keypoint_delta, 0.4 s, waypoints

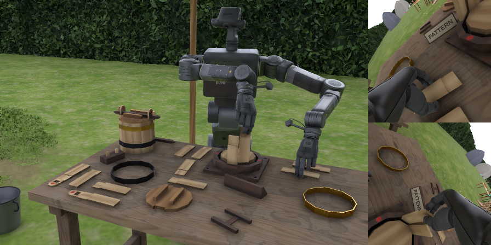R 240 443 1281, -14 99 1, 7 2 -100, 4, tips 15 37 125, 24 55 125, 6 56 124, -10 43 56, -22 42 51. L 478 623 1288, 0 100 0, 49 0 87, 41, tips 15 -18 125, 23 -74 126, 6 -74 126, -10 -40 66, -21 -39 60. Base. Camera 638, 0 31 95, 100 0 0

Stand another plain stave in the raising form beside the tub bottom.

R499516507501500496501500505t503512497i498493497m500497499r500500500l500500500 L500502500492499487508499515t501490498i500504500m500505499r500500497l500500497 B500500500
